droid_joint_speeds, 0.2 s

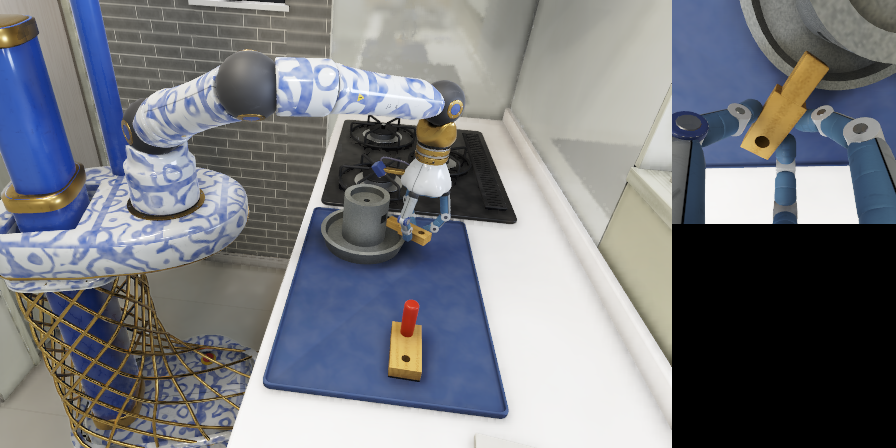R joints -123 -62 -108 80 -60 82 -24, 560 -188 941, -4 -3 -100, 77 64 -5, 25, tips 0 -28 147, 12 10 144, -13 10 143. Torso joints 527. Base. Camera 259 -889 1429, 16 82 -55, 99 -16 5

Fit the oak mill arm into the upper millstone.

[0.01, 0.00, 0.00, 0.02, -0.01, -0.01, -0.01, 0.94, 0.000, 0.000, 0.000, 0.000, 0.000, 0.000, 0.000, 0.000, 0.000, 0.000, 0.000, 0.000, 0.00]
